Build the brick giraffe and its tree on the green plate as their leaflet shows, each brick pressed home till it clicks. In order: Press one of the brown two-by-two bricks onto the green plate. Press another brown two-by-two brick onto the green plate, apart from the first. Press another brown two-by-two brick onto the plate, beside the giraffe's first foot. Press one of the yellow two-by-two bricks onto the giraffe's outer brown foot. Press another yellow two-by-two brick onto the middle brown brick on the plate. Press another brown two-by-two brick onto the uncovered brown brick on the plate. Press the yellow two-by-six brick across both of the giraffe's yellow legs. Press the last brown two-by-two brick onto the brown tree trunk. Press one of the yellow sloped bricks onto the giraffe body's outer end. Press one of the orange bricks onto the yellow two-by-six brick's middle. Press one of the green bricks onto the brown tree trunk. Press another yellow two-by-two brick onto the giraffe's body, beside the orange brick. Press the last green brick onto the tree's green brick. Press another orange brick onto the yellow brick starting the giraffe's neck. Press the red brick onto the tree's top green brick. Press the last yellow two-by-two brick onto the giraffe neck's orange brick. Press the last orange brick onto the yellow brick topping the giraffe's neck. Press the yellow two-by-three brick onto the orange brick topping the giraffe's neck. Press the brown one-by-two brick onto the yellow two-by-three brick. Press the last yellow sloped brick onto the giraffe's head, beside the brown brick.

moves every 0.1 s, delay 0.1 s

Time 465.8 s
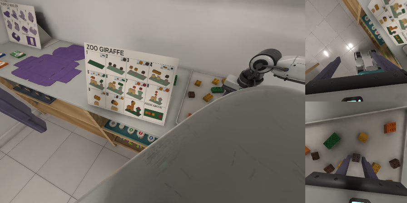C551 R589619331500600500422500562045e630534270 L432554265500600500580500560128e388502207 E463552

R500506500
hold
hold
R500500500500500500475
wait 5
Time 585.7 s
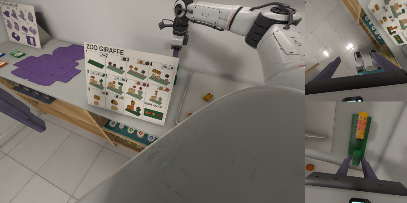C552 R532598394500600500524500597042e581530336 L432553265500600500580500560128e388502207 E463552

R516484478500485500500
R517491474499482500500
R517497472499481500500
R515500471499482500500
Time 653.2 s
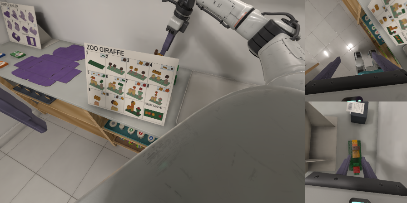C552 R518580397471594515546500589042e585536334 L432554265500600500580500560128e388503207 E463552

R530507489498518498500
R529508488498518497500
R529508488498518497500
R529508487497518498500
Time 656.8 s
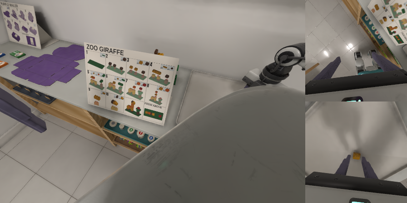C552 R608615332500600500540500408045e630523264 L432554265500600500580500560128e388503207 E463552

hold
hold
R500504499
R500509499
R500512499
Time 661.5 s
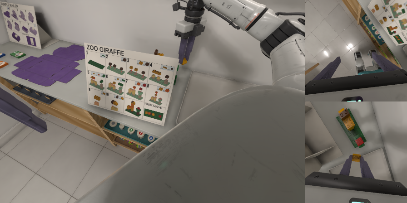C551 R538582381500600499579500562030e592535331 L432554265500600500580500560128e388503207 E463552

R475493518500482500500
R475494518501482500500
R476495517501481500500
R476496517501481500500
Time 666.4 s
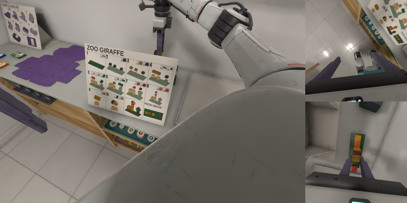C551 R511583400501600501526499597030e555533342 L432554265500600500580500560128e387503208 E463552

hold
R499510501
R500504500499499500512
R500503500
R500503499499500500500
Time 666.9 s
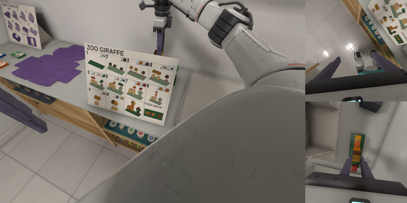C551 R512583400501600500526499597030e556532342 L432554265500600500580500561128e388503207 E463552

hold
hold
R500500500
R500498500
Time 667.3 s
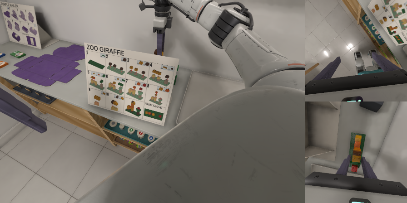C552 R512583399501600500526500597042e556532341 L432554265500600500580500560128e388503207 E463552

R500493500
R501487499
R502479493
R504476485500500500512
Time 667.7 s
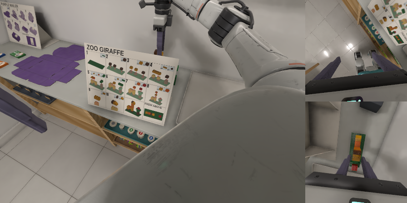C552 R512580399501600499526500597042e555531341 L432554265500600500580500560128e388503207 E463552

R509483471e531496497
R513494459500500500525e546499493
R515501454e547500490
R513502456e539499489
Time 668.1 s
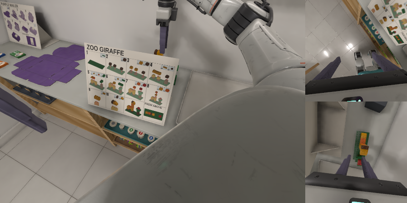C552 R515573388501600501526499597053e568529340 L432554265500600500580500560128e388503207 E463552

R510503463
R508502471
R506502481
R504501488
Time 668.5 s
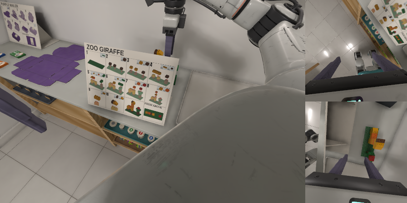C551 R520574372501600501526499597067e582529336 L432554265500600500580500560128e388503207 E463552

R502501494
hold
hold
hold
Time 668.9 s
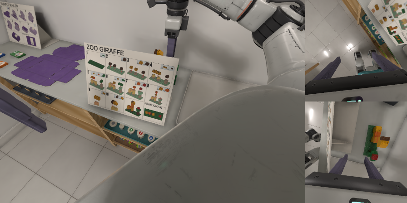C551 R521574368501600500526500597067e584530335 L432554265500600500580500560128e388503207 E463552

hold
hold
hold
hold
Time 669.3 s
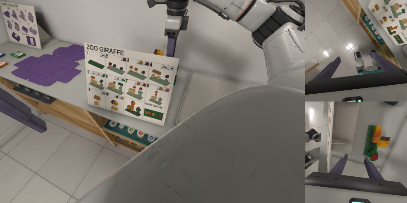C551 R521574368501600500526500597067e584530335 L432554265500600500580500560128e388503207 E463552

hold
hold
hold
hold
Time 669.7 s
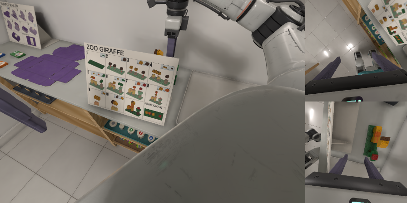C552 R521574368501600500526500597067e584530335 L432554265500600500580500560128e388503207 E463552

done
